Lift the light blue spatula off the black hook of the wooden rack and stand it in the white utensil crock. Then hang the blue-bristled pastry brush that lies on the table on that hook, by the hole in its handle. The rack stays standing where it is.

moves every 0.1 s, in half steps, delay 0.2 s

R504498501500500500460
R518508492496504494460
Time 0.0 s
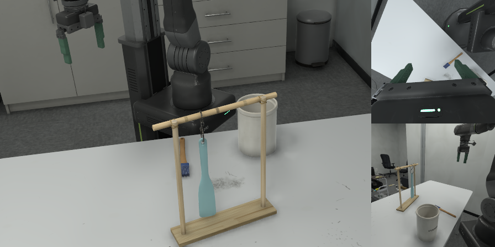C532 R420641579500600500563500578110e481577649

R543520478490512483460
R571534464483522472460
R593542451480530460468
R604546445481538451500
R607546442484544442500
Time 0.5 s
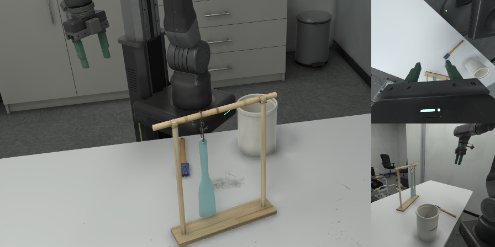C532 R430647573514598490571497570053e481577649

R605544443490548438500
R598540444495548436500
R590534448502548436500
R582530451508550436500
R575526452513550436500
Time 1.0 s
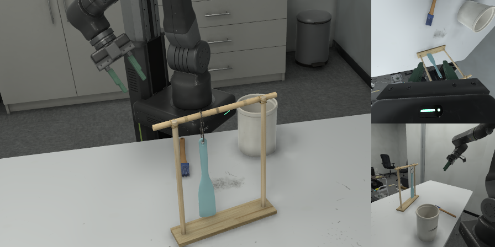C532 R457659557553578467583460539050e480577646

R569524456514548437500
R562524458519546436500
R557522460521544437500
R552520461523544436500
R547518463527544438500
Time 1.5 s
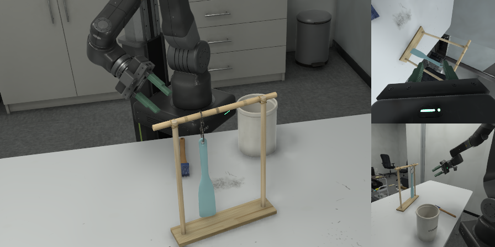C532 R475666545570547447555416498050e476579639

R543516463529542438500
R540516464530542436500
R535516467530540436500
R532514468530540436500
R528512468531540437500
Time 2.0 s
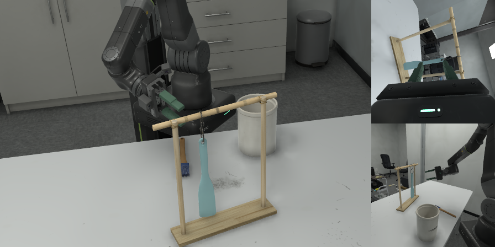C532 R486671534566522428493407465050e473582630

R525514469531538437500
R521512470530538436500
R516512470530538436500
R513510473528538436500
R510508476526538435500
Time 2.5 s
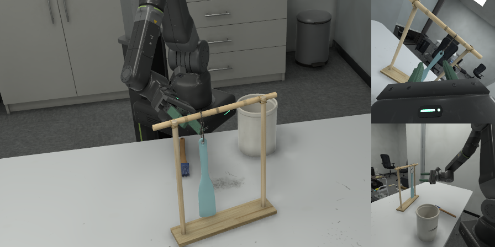C532 R492674525546511412432441457050e474585622

R506506479524536439500
R503504482522532444500
R503502488514522460500
R501502496505510483500
hold
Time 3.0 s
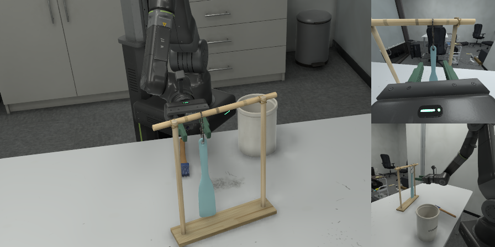C532 R494676519522512403403496477050e478586619

hold
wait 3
R501496503
hold
hold
hold
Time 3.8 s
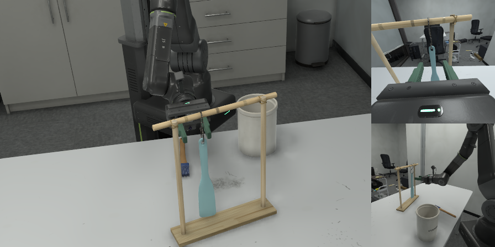C532 R494676519520512403402500479050e479586618

R507508481490500498500
R514516460480500496500
R516520444478500496500
R517512440483498495500
R516506444490498498500
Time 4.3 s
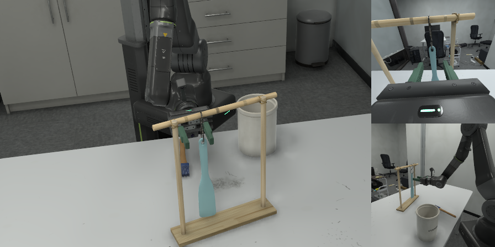C532 R496679513521503402402500479050e478590611

R513500451
R507496473498500499500
R503496493
hold
R501500503500500500460
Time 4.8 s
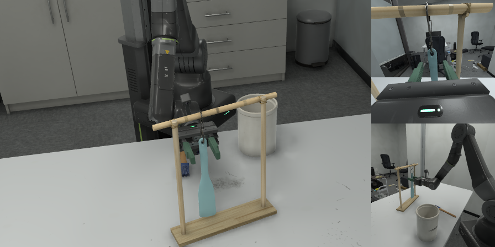C532 R498680501521497402402500478050e478598599

R501500503500500500460
R501498503500500500460
hold
R499498502500500500460
R499500502500500500478
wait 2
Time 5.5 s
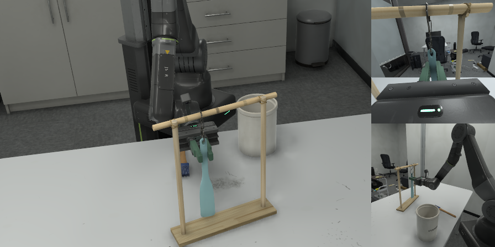C532 R498680501521497402402500479010e478598599

hold
hold
R500498506510500502500
R499496513521500506500
R500494517527500507500
R497494518527500507500
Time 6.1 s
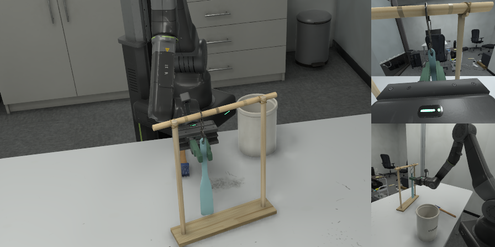C532 R498680501522502402402500478012e478597600

R497494518527500507500
R497496518527500507500
R498494516526500506500
R498494516521500506500
R499494513517500505500
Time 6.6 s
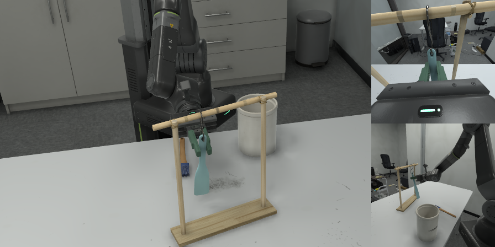C532 R498679506521527406402500478016e482587615

R498494510516502504500
R499494508512502503500
R501492507509500504500
R500490506507500503500
R499488508506500502500
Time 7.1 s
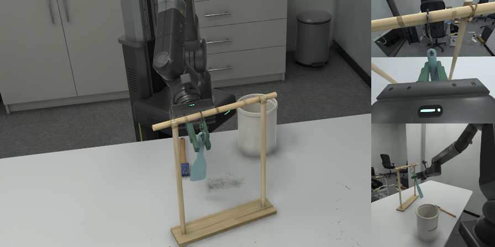C532 R497678508520541411402500479017e485583623

R497486512
R499484514498502499500
R500488517494500498500
R500490517493500497500
R497490518490500498500
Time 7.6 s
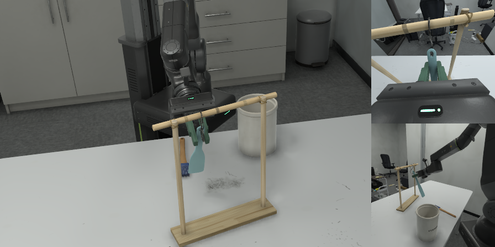C532 R497674511519543412402500479018e487581628

R498490516490500498500
R498492510492500499500
R500496504
hold
hold
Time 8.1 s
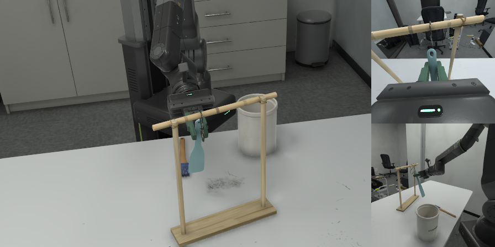C532 R496672514519536409402500479018e485581630

R505474515494494498500
R512446529486486497500
R525426551483480495500
R537422564483476495500
R549428576483474495500
R556436581484472496500
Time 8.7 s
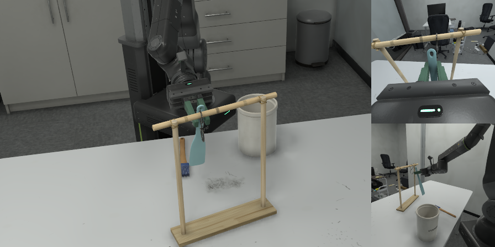C532 R499663519528528408404500471018e486578638

R561442585486472497500
R564448588488470497500
R568456589488470497500
R570462590490468498500
R571466591490466498500
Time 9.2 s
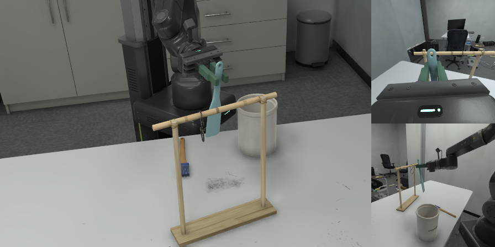C532 R513647540550515415414497449018e489575661

R573470593492464499500
R570476590494464500500
R568484588496462500500
R564490583498462499500
R560496578501462498500
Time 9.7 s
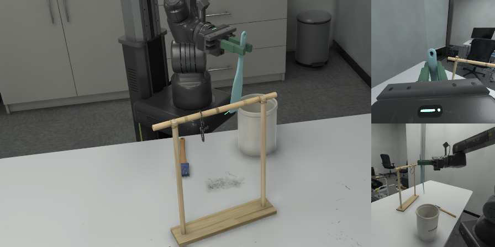C532 R532638564574508433433493426018e490577679

R557506574504462500500
R552520568506464500500
R542550551511474504500
R531580530515484506500
R523596511512492509500
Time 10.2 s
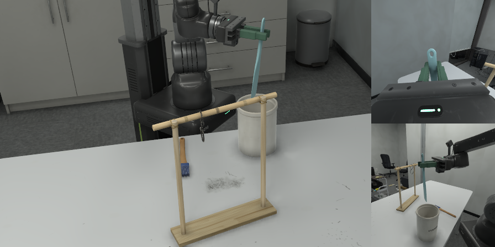C532 R548639584591508460461495408018e488577683

R517602500506498511500
R514602497506500513500
R512602496506500513500
R512598496504500512500
R512592496504500512500
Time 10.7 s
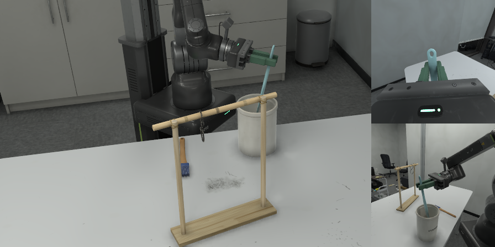C532 R554663588593518468467500405018e490575661

R507570499503500510500
R502548501502500505500
R497534503
R495526502
R497516503
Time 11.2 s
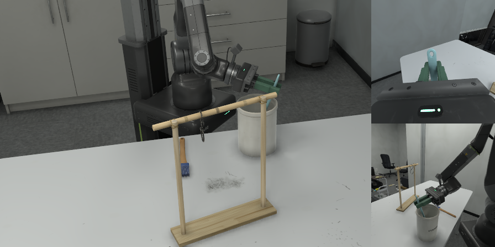C532 R556684587591527469467500405018e494579636

hold
hold
R500498500
R500498500500500500527
hold
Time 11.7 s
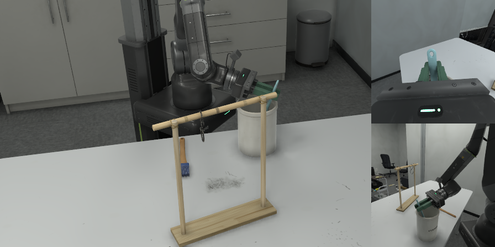C532 R555688587591527469467500405018e494581630

hold
hold
hold
hold
R497498503
R476490506497508501500
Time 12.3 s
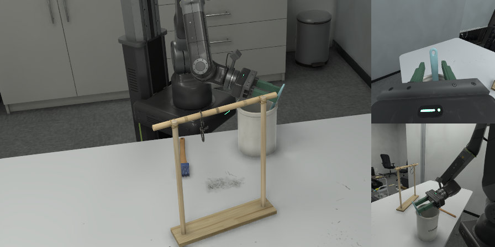C532 R555688587591527469467500405045e494581630

R449480510495516502500
R419476513488520508500
R402482513481516516500
R401494510470500533500
R407508506463482550500
